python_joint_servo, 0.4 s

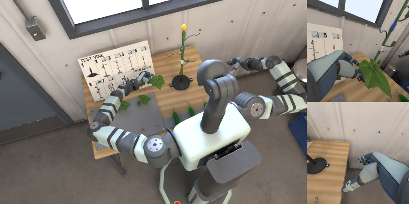R joints 137 117 51 122 62 9 -35, 391 -387 905, 20 62 -76, 82 -53 -22, 81, tips 13 -10 103, 18 89 104, 3 90 105, -11 90 102. L joints 75 46 85 94 12 -21 -37, 514 25 930, -36 -83 -43, -92 39 1, 0, tips 12 -31 105, 13 -51 105, 5 -37 56, -8 -31 52. Torso joints 720. Base. Camera -189 280 2091, 44 -14 -89, -43 -90 -7
right.servo_j([2.397, 2.049, 0.898, 2.134, 1.081, 0.165, -0.613])
right.gripper.move(0.081)
right.move_thumb(0.013, -0.010, 0.103)
right.move_index(0.018, 0.089, 0.104)
right.move_middle(0.003, 0.090, 0.105)
right.move_ring(-0.011, 0.090, 0.102)
left.servo_j([1.315, 0.810, 1.477, 1.633, 0.201, -0.359, -0.644])
left.gripper.move(0.000)
left.move_thumb(0.012, -0.031, 0.105)
left.move_index(0.013, -0.051, 0.105)
left.move_middle(0.005, -0.037, 0.056)
left.move_ring(-0.008, -0.031, 0.052)
torso.move(0.720)
base.move(0.000, 0.000, 0.000)

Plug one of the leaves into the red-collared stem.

right.servo_j([2.396, 2.050, 0.900, 2.134, 1.081, 0.164, -0.614])
left.servo_j([1.375, 0.507, 1.435, 1.366, 0.235, -0.631, -0.667])
left.move_thumb(0.014, -0.042, 0.101)
left.move_index(0.015, -0.041, 0.102)
left.move_middle(0.005, -0.037, 0.055)
